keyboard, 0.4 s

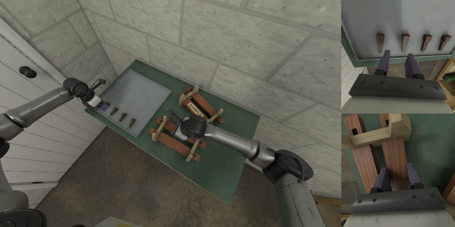R 36 633 212, -36 91 22, 51 -1 86, 43. L -376 625 350, 22 98 1, 76 -16 -63, 38. Base. Head 15 64. Camera 702, 0 90 44, 100 0 0

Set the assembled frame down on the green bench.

R> x10 L> a29 f7 w15 i4 e1 j5
